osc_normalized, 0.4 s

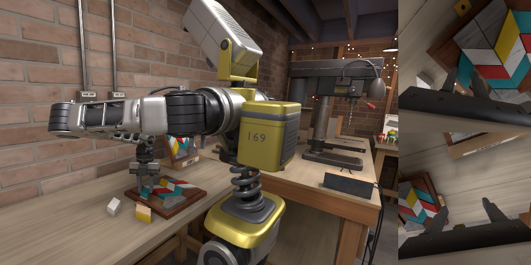R 363 -232 152, 0 0 -100, 1 -100 0, 80. L 369 80 43, 0 -1 -100, -77 -63 1, 33. Base. Camera -254 552 439, 60 -77 -20, -78 -62 4

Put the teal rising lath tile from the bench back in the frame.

[0.000, 0.000, 0.000, 0.000, 0.000, 0.000, -0.45, 0.007, -0.002, 0.032, 0.003, 0.004, -0.002, 0.12, 0.000, 0.000, 0.000]
